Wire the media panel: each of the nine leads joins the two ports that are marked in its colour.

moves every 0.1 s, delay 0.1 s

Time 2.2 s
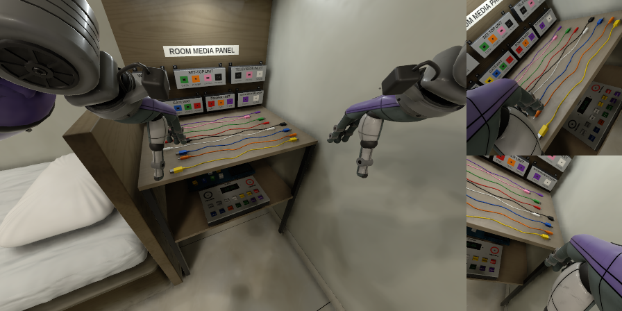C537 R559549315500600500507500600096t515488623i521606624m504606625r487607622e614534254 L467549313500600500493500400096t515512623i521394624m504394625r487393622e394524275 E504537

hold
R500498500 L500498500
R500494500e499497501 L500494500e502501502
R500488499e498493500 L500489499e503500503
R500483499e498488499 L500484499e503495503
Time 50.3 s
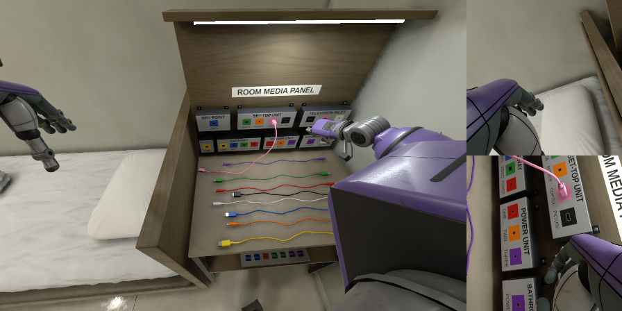C546 R590606375538579549430490570012t517528606i517566608m507544574r490540566e614560266 L419548302500600500545500411096t515512623i521394624m504394625r487393622e385538233 E473546

R519520497500519497500
R518524498500520497500
R516527501500519497500
R515529504499519496500
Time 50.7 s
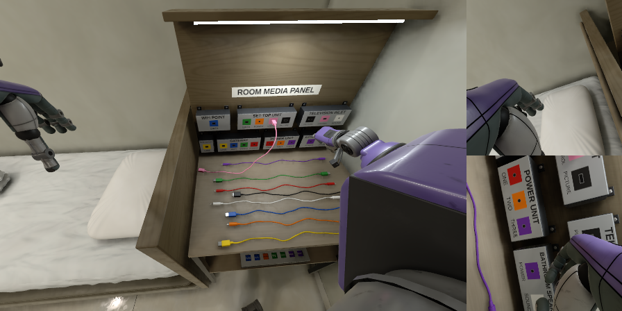C546 R599614372552578535452493587012t517528606i517566608m507544574r490540566e608573264 L419548302500600500545500411096t515512623i521394624m504394625r487393622e385538233 E473546

R512533508500519496500
R509536511500519496500
R506538512500518497500
R504536511501516497500
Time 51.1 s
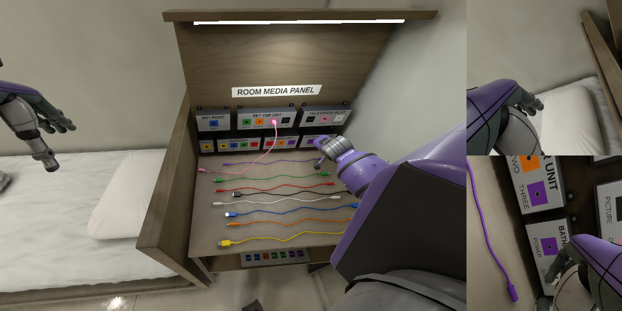C546 R605628374563575519477495597012t517528606i517566608m507544574r490540566e596585269 L419548302500600500545500411096t515512623i521394624m504394625r487393622e385538233 E473546

R502530508501510498500
R501522505500505499500
R501512502
hold
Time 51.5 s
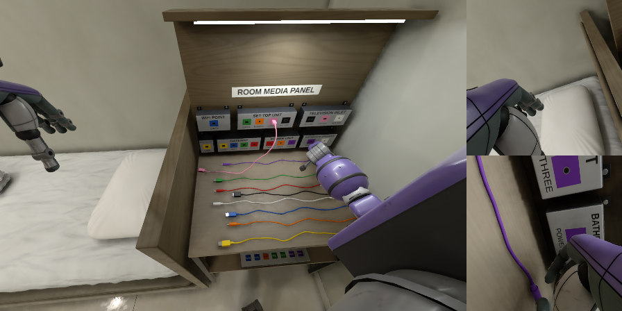C546 R606640378567573509493495600012t517528606i517566608m507544574r490540566e584591276 L419548302500600500545500411096t515512623i521394624m504394625r487393622e385538233 E473546

R500501500
hold
R501500501
R506499505501500499500
R513499509501501499500
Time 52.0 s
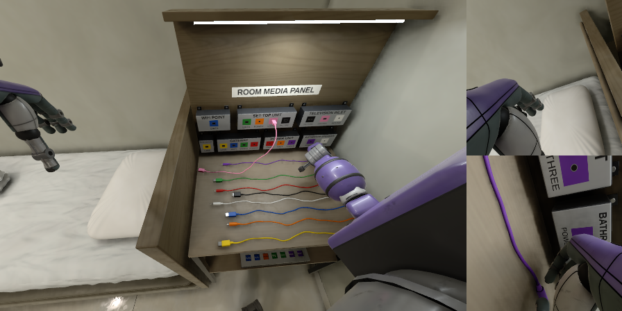C546 R606641378567573508493495600012t517528606i517566608m507544574r490540566e584592277 L419548302500600500545500411096t515512623i521394624m504394625r487393622e385538233 E473546

R515504509
R512509505500501500500
R506511501
R502509499
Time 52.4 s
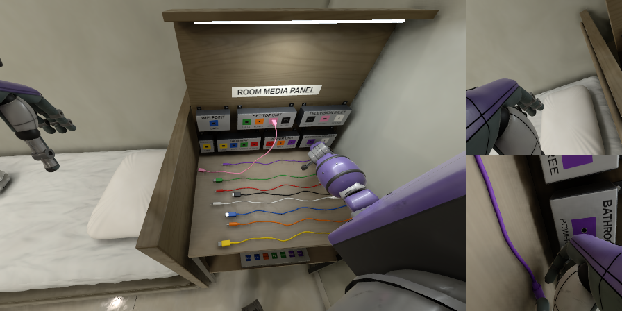C546 R611642381568573508494495600012t517528606i517566608m507544574r490540566e583590280 L419548302500600500545500411096t515512623i521394624m504394625r487393622e385538233 E473546

hold
R500502500
hold
hold
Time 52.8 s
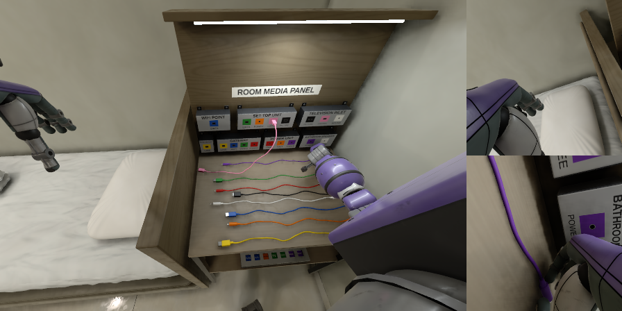C546 R611645381568573508494495600012t516528606i517566608m507544574r490540566e582591281 L419548302500600500545500411096t515512623i521394624m504394625r487393622e385538233 E473546

Rt501504501i500495500
hold
Ri500495500
Rt502503500i501495500
Ri501495500
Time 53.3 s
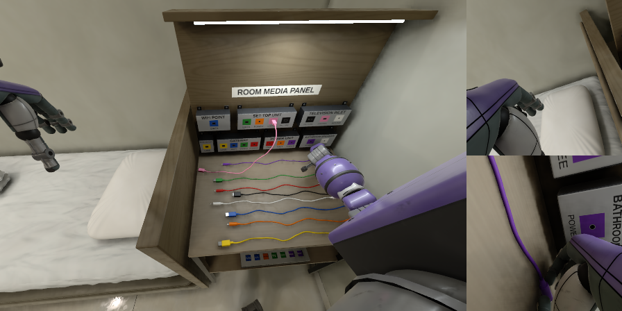C546 R611645381568573508494495600006t516531606i518561608m507544574r490540566e582591281 L419548302500600500545500411096t515512623i521394624m504394625r487393622e385538233 E473546

Rt501502500i501495500
Rt501503500i501494500
Rt500503500i500499499
Rt501503498i501496497m500500499
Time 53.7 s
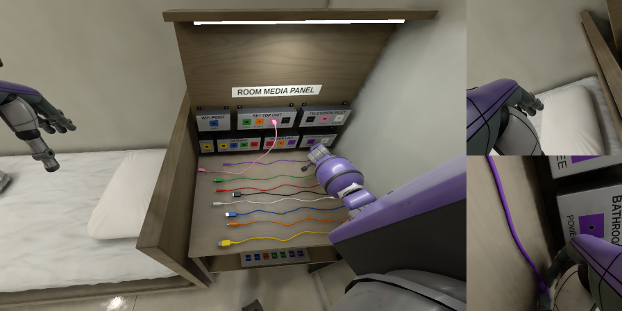C546 R611644381568573508494494600002t517534607i519557609m507544574r490540566e582591281 L419548302500600500545500411096t515512623i521394624m504394625r487393622e385538233 E473546

Rt501508495i501491494m500500497r500500497
Rt502513492i503485491
Rm500500497r500500497
Rt502515492i503484491m500500497r500500497
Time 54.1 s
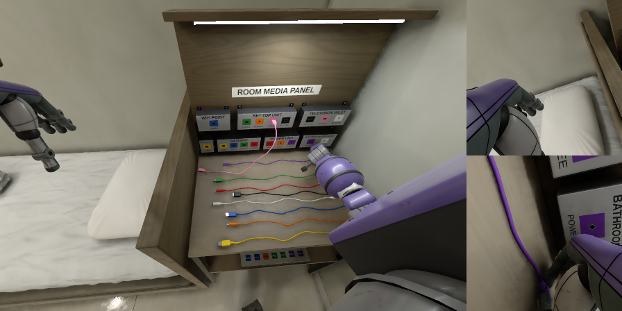C546 R611644381568573508494494600001t517534606i518557608m507544571r490540563e582591281 L419548302500600500545500411096t515512623i521394624m504394625r487393622e385538233 E473546

Rm500500497r500500497
Rm500500497
Rm500500497r500501497
hold
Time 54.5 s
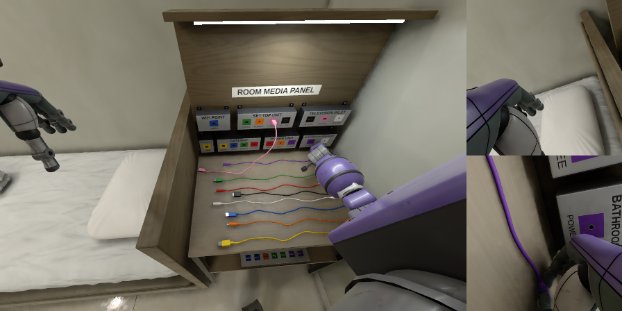C546 R611644381568573508494494600001t517534606i519557608m507544567r490540560e582591281 L419548302500600500545500411096t515512623i521394624m504394625r487393622e385538233 E473546

R500499498t503519488i504481486m500500497r500501497
R499489496t503522486i504479484m500500497r500501498
R499479493499498500500i504478484
R499473489497494499500t503518489i504482488m500501498r500501499
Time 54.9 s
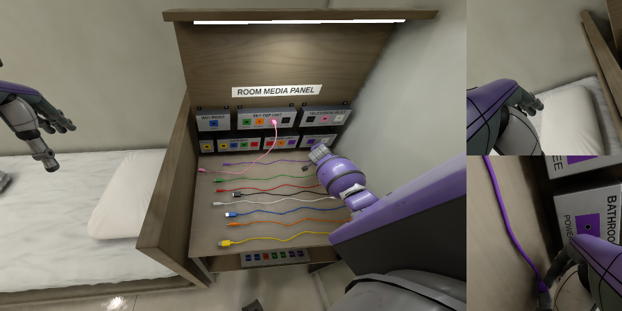C546 R611641380568573508494494600001t517534606i519557609m507544564r490542557e583591280 L419548302500600500545500411096t515512623i521394624m504394625r487393622e385538232 E473546

R498476484494489499500t502514492i503485491m500501498r500501498
R497480484492485499500i503486491
R497485485491482500500t502516490i503484489r499501499
R497488486491482500500t502519489i504482487
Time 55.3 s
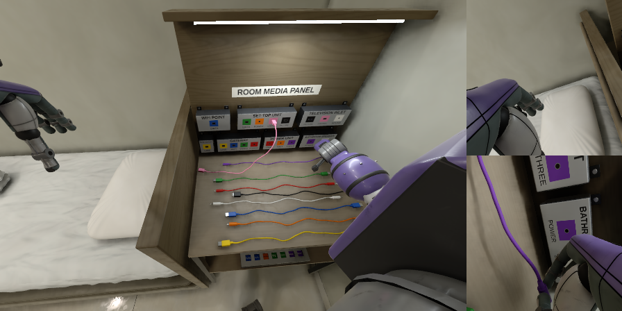C546 R610633374567573513477503597002t517534607i518556609m507545562r490543555e594586273 L419548302500600500545500411096t515512623i521394624m504394625r487393622e385538233 E473546

R497489487492481500500t503521487i505480485
R497490487492481500500t503523485i504478483r500500501
R497491488493481500500t503524484i505478482m500500501
R497491489493481500500
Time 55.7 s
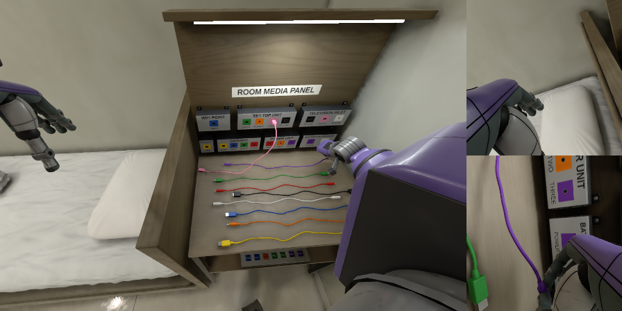C546 R609628369563574523453514587001t517534607i519556609m507545562r489543555e606574268 L419548302500600500545500411096t515512623i521394624m504394625r487393622e385538233 E473546

R497492489494481500500t504523485i505478483
R496492490495481500500
R495493493496480499500t503520488i504481486m500500499
R493494500497480499500t503518489i504482487
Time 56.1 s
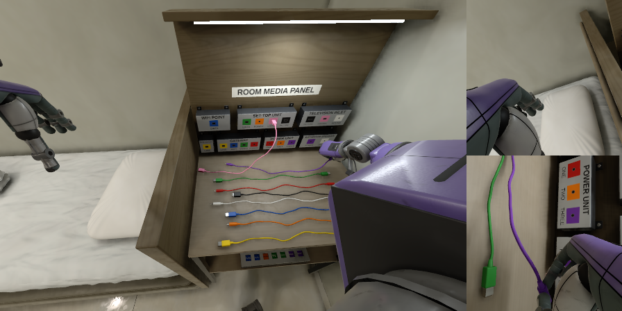C546 R607625365556576533431520569001t518534607i518556609m507545563r489543556e614561266 L419548302500600500545500411096t515512623i521394624m504394625r487393622e385538233 E473546

R493496506497481498500t502516491i504485490r500500499
R494499511498481497500t501512493i502488492
R496502512499480497500
R496504513500480496500
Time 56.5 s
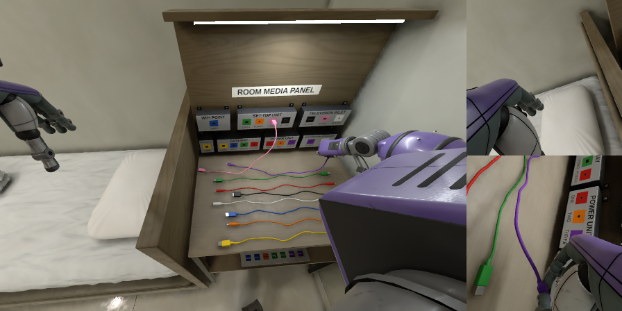C546 R604624368548575545416525547001t518534607i521556609m507545562r489543555e616549271 L419548302500600500545500411096t515512623i521394624m504394625r487393622e385538233 E473546

R496504514500480495500
R495504515501481495500
R495504515501481495500
R493506516501481494500t503511495m500500501r500500501
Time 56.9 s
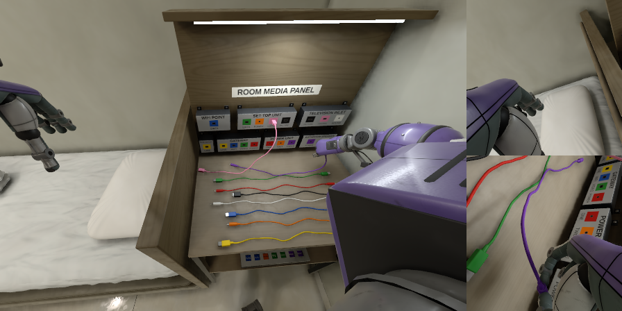C546 R602625375538572558408531523000t517535606i524555609m507545562r489543555e613545279 L419548302500600500545500411096t515512623i521394624m504394625r487393622e385538233 E473546

R491507517501481493500
R490507521502481492500t504513493i498486490
R491505522502484493500
R493504522501490496500t503511495i498488492
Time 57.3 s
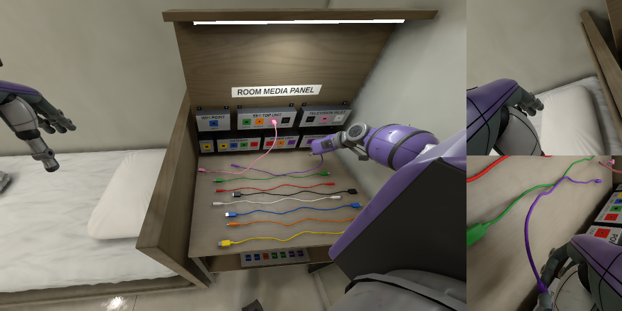C546 R598628382529568568408540499001t517535606i521556609m507545563r489543556e608556284 L419548302500600500545500411096t515512623i521394624m504394625r487393622e385538233 E473546

R496502517t502512494
R499500509i501489493
hold
Ri498488492
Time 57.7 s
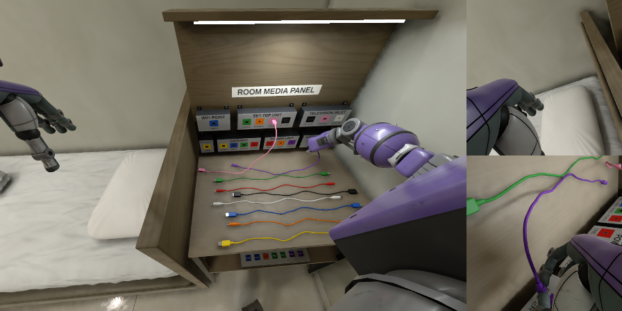C546 R597629388526567570409542494000t518535606i525555609m507545563r489543556e602563289 L419548302500600500545500411096t515512623i521394624m504394625r487393622e385538233 E473546

hold
hold
Rt504512494i502489493
hold
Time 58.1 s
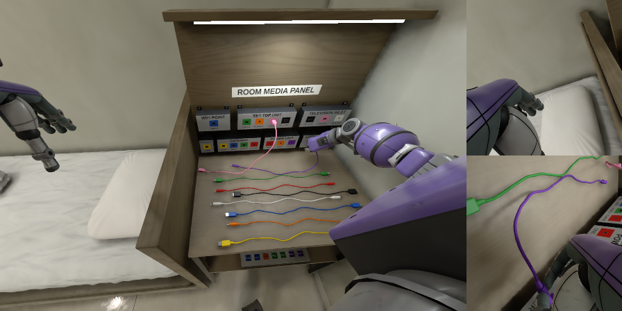C546 R597629388526567570409542494002t519534607i518556609m507545563r489543556e602562289 L419548302500600500545500411096t515512623i521394624m504394625r487393622e385538233 E473546

Rt501513493
hold
hold
R499500502495496499500
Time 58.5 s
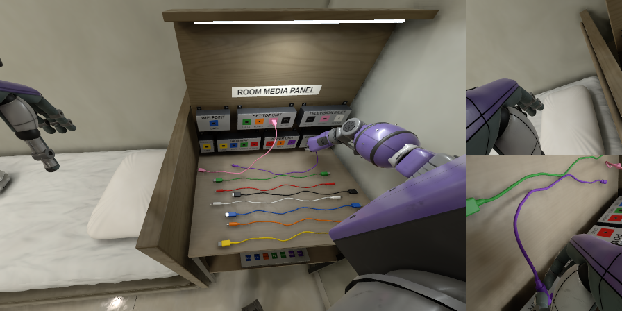C546 R597629388526567570409542494002t521534608i519555608m507545563r489543556e602562289 L419548302500600500545500411096t515512623i521394624m504394625r487393622e385538233 E473546

R498500503490493499500
R498499505490493499500t499514492i502489493
R498499504492495499500t499513492
R499499503495497500500i501489494
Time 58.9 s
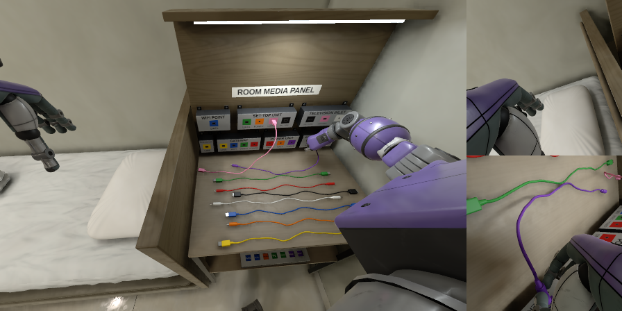C546 R596629389522574564411542482001t520534607i521556609m507545563r489543556e596563295 L419548302500600500545500411096t515512623i521394624m504394625r487393622e385538232 E473546

R499500502i498489493
Rt502511494
Ri497488492
hold
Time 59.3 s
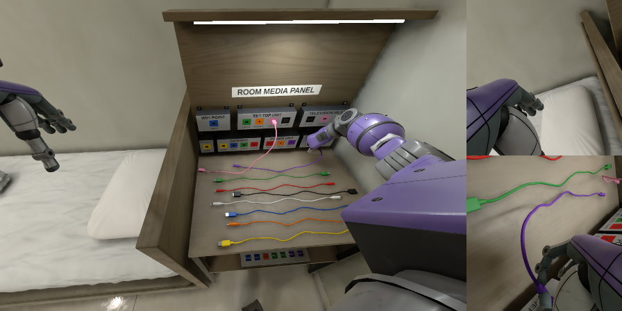C546 R596629390520576562411541479000t517535606i527554609m507545563r489543556e592563299 L419548302500600500545500411096t515512623i521394624m504394625r487393622e385538233 E473546

hold
Rt503512494i502489493
hold
hold
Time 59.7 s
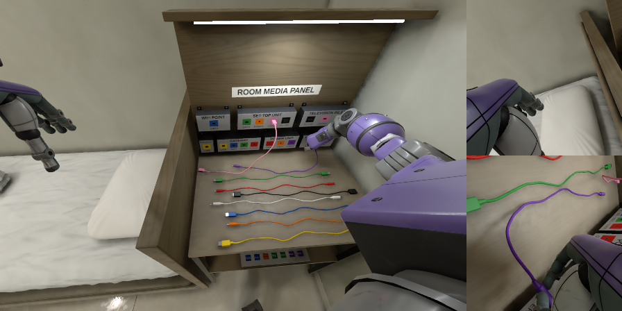C546 R596629390520576562411541479001t520534607i519555609m507545563r489543556e592563299 L419548302500600500545500411096t515512623i521394624m504394625r487393622e385538233 E473546

hold
hold
R500499500495503499500
R500499500490507498500
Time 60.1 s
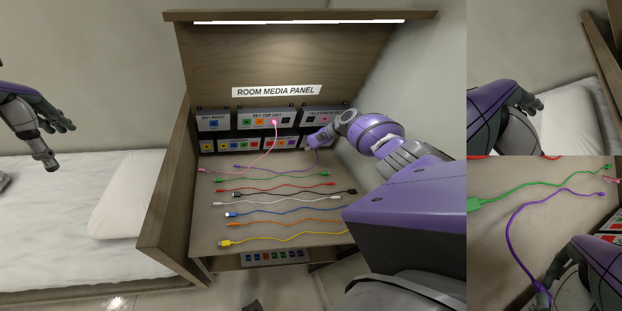C546 R596629390522577560411541480001t520534607i519555609m507545563r489543556e592562300 L419548302500600500545500411096t515512623i521394624m504394625r487393622e385538233 E473546

R500499500488508498500t501514492i502488493
R500500499487508498500t500512492i501489493
R500499500487508498500t500512493i502490494
R499499501491506499500t500514492i501488493e462480530
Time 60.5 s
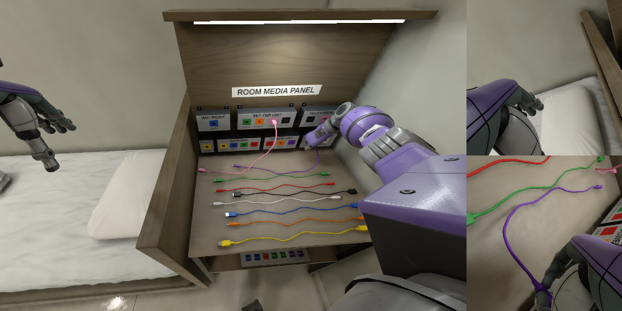C546 R596629389529585545410540482001t520534607i522555609m507545563r489543556e585560306 L419548302500600500545500411096t515512623i521394624m504394625r487393622e385538233 E473546

R498498500496503499500t501515492i498486490
Rt502514492i500486490
Rt502511494i499489492
R500500500
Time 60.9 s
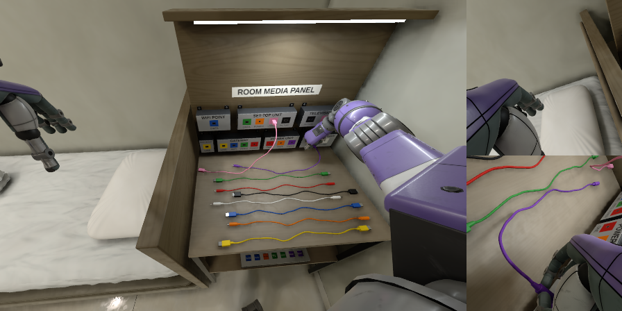C546 R596628389531587539410540483000t518535606i520555609m507545563r489543556e577556313 L419548302500600500545500411096t515512623i521394624m504394625r487393622e385538233 E473546

R499500500500500500500i501489493
hold
hold
hold
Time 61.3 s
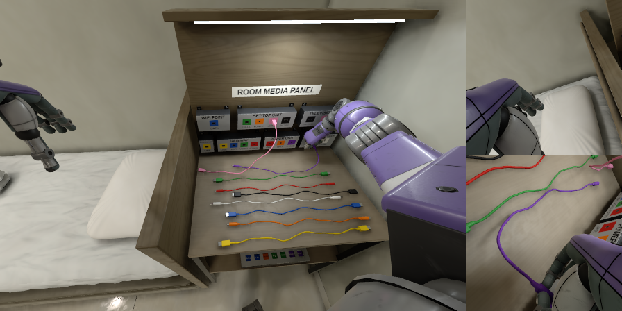C546 R596628389531587539410540483001t519535606i519555609m507545563r489543556e578556312 L419548302500600500545500411096t515512623i521394624m504394625r487393622e385538233 E473546

hold
hold
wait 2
R502502499502502502500t501510495i502491494
R503503496504503505500t501508496i502492495
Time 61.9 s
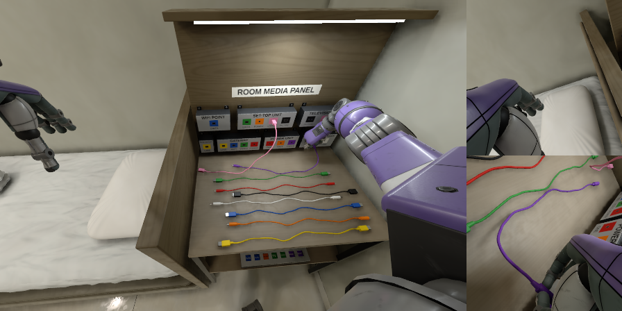C546 R596628389531587539410540483001t519535606i519555609m507545563r489543556e578557312 L419548302500600500545500411096t515512623i521394624m504394625r487393622e385538233 E473546

R504503491507504507500t500508496i501493496
R503502488510505509500t500507496
R502503488511506511500t500506497i501494497
R501506490511507512500i501494496
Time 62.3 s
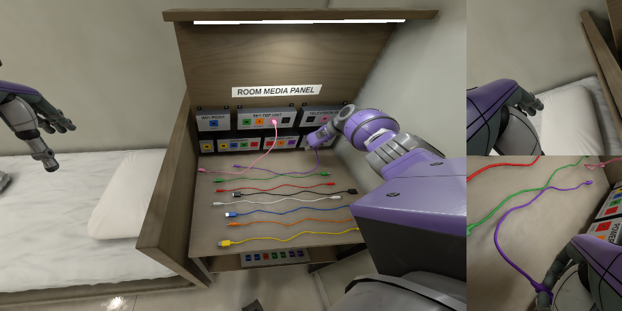C546 R597630385525585546405531494001t519534606i519555609m507545563r489543556e594563298 L419548302500600500545500411096t515512623i521394624m504394625r487393622e385538233 E473546

R502508493511507512500t500505497i501495497
R503510493511507511500
R503510494511506511500t500505498i501496498
R503511494511506511500t500504498r500500501
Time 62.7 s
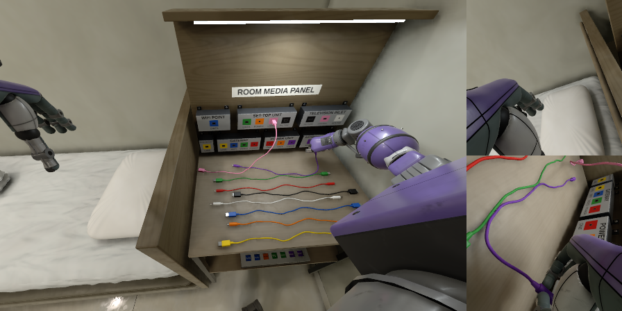C546 R597633383517581557401516507001t519534606i519556609m507545563r489543556e599568288 L419548302500600500545500411096t515512623i521394624m504394625r487393622e385538233 E473546

R503514495511507511500m500500501
R502518496510507510500r500499501
R502518498508505508500
R501517499507504506500
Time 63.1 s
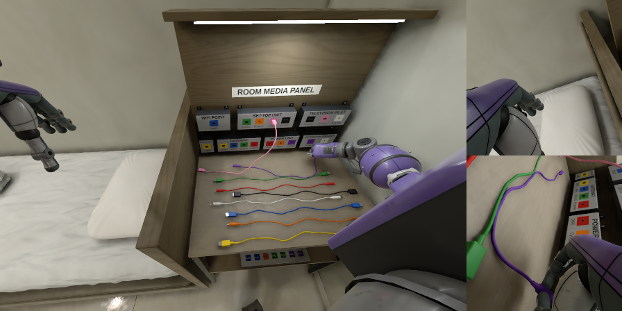C546 R598638381511574566401500516001t519534606i519556609m507545563r489543557e598575283 L419548302500600500545500411096t515512623i521394624m504394625r487393622e385538233 E473546

R501515500m500499501r500500501
R500514499
R500508500500500500500
Rt500504498
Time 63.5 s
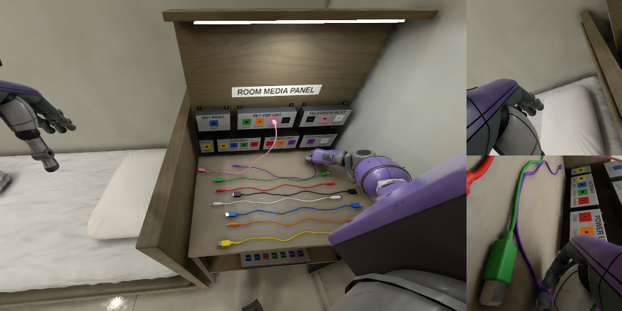C546 R599644381510571570402494520001t518534607i519556609m507544564r489542558e593579284 L419548302500600500545500411096t515512623i521394624m504394625r487393622e385538233 E473546

Ri501495497
Rt501505498i501494497m500501500r500500499
Rt501506497i501493496m500501499
Rt501507497i501492496
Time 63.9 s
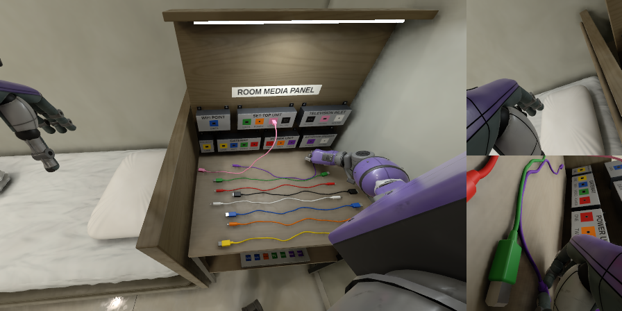C546 R598644381510571570402494520001t518534606i519556609m507544565r489543557e593579285 L419548302500600500545500411096t515512623i521394624m504394625r487393622e385538233 E473546

Ri501493496
Rt501503499i501497499
R500503500t500499500i501500500m500500501
Ri500501500
Rt500498500i500502500
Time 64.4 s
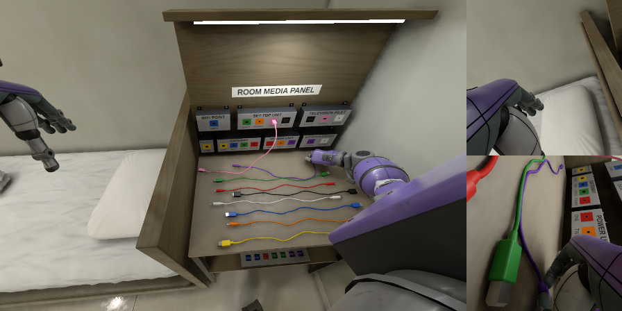C546 R599644382510570570402494520002t518534606i519557609m507545564r489542557e593579285 L419548302500600500545500411096t515512623i521394624m504394625r487393622e385538233 E473546

Rt500497500i499503500
Rt500495500i499506500r500500501
Rt500493502i499509500m500499504r500499504
Rt500493501i499509500m500500506r501498506
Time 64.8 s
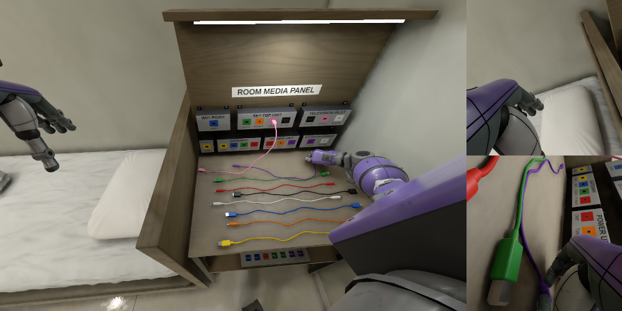C546 R599644382510571570402494520007t517531605i518561608m507545565r489542557e592579285 L419548302500600500545500411096t515512623i521394624m504394625r487393622e385538233 E473546

Rt501494501m500500506r501498506
Ri500500499m500499505r500499505
R500502499t502497501i500497500m500499504
R500503499t502498501r500500502
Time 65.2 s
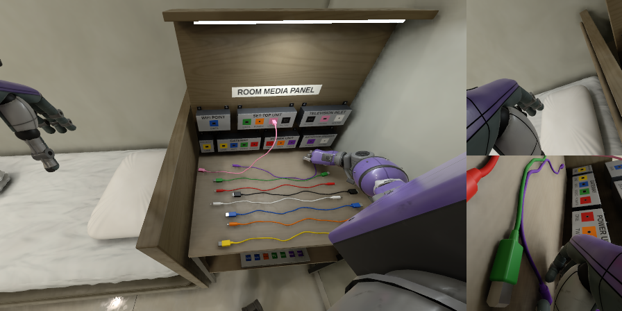C546 R598644382510571570402494520015t516526605i517567608m507544571r490540564e592579285 L419548302500600500545500411096t515512623i521394624m504394625r487393622e385538233 E473546

R500504499t502499501
hold
R500504499
Rt502501502
Rt501501501i500498499
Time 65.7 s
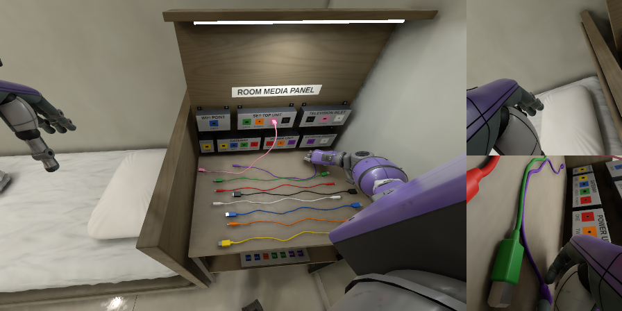C546 R598645382510570570402494520013t516526605i517565608m507543574r490540566e592580285 L419548302500600500545500411096t515512623i521394624m504394625r487393622e386538233 E473546

Rt502504500i501495498m500500498r500500498
Rt502506499i501493497r500500497
R500497499498497500500t502504499i501496498m500500498r500500498
R502490498497494500500t502501501i500502501m499500500r500500501
R503492499498495500500t501497501i499506502m499500502r500500502
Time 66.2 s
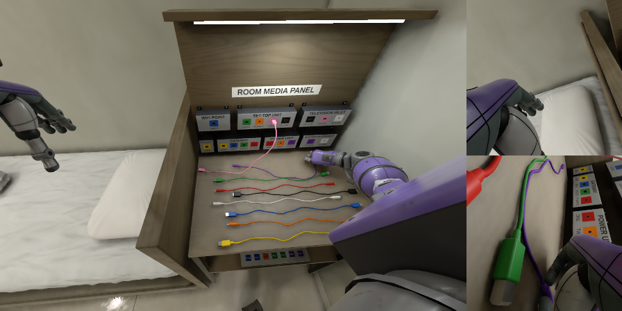C546 R599645381509571570402494519006t516531605i519559605m507543572r490540563e592579285 L419548302500600500545500411096t515512623i521394624m504394625r487393622e385538233 E473546

R502502500i499506502r500500502
R500509500t500498501m500500502
R499509500r500500501
R500505500
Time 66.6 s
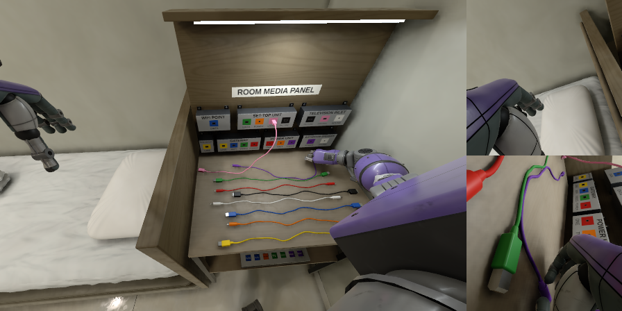C546 R599644381506572569401494514011t517528606i518565607m506543574r490540565e591577289 L419548302500600500545500411096t515512623i521394624m504394625r487393622e385538233 E473546

Rt501499501
hold
hold
Rt502503501i500496500
hold
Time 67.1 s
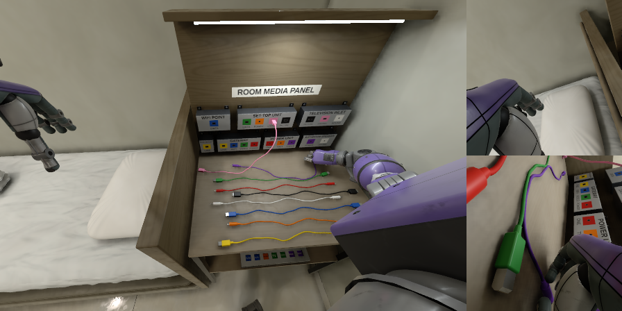C546 R599645381506572569401494514011t516529605i518566607m506543574r490540566e590577290 L419548302500600500545500411096t515512623i521394624m504394625r487393622e385538233 E473546

Rt502504501i501495500
Ri501495500
hold
Rt501502500i500495500
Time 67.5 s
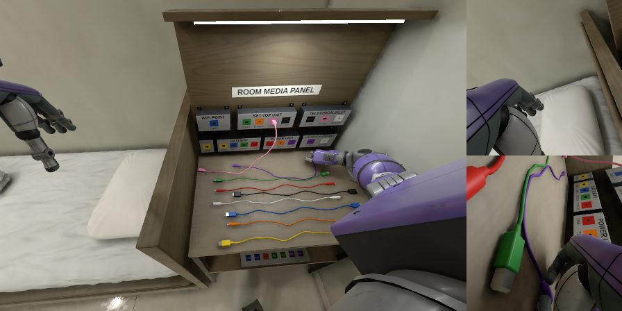C546 R599645381506572569401494514005t516532606i518561608m506543574r490540566e590577290 L419548302500600500545500411096t515512623i521394624m504394625r487393622e386538233 E473546

Rt501502500i500495500
Rt501503500
Rt501503501i501495501
Rt501501501i501495500
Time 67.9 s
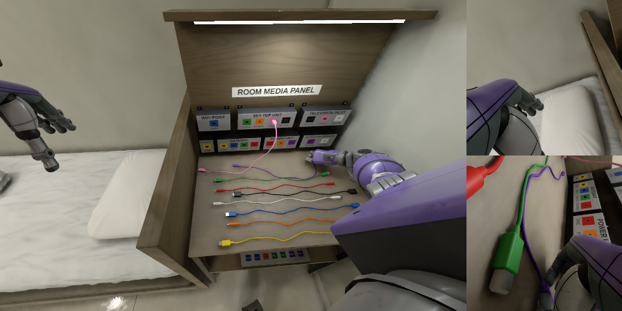C546 R599645381506572569401494514002t517534606i518559608m506543574r490540566e590577290 L419548302500600500545500411096t515512623i521394624m504394625r487393622e386538233 E473546

Rt501500500i500499499
Rt502504497i501495496m500500498r500500498
R501505499t502508495i502491494m500500497r500500497
Rt502509496i502490495m500500497
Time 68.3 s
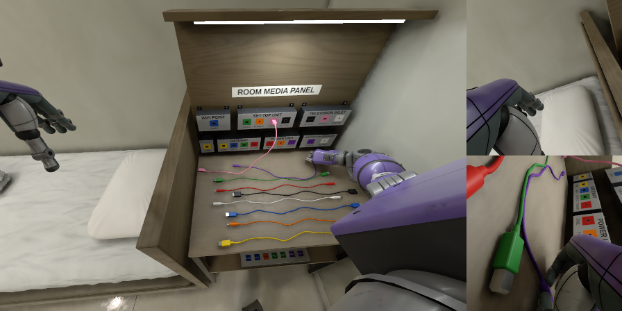C546 R599645381506572569401494514001t517535605i518558607m506543573r490540565e590577290 L419548302500600500545500411096t515512623i521394624m504394625r487393622e386538233 E473546

Rm500500497r500500497
Rm500500497r500500497
Ri502490495m500500497
Rm500500497r500500497
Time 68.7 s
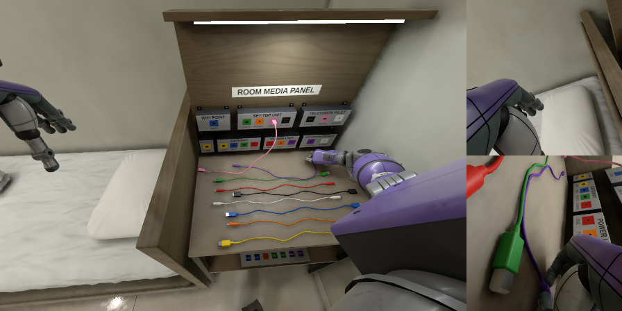C546 R599645381506572569401494514001t517535605i519558607m506543569r490540561e590577291 L419548302500600500545500411096t515512623i521394624m504394625r487393622e386538233 E473546

hold
R501502498t501509495i501489495m500500497r500501497
R501496497
R501488498499499498500m500500497r500501498e516496485
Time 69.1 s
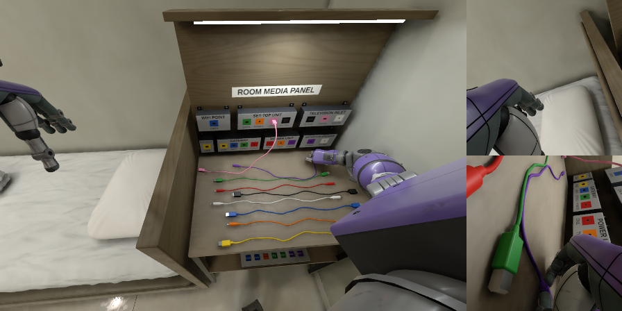C546 R599644381506572569401494514001t517535606i518558608m506544566r490541558e590577290 L419548302500600500545500411096t515512623i521394624m504394625r487393622e386538233 E473546

R500483500500497494500t502509496i502491495m500501498r500501498
R497483501501495490500t501506498i501494497m500501498
R496486501501494487500t501504498i501496498r500501499
R497487502501493485500m500501499r500501499
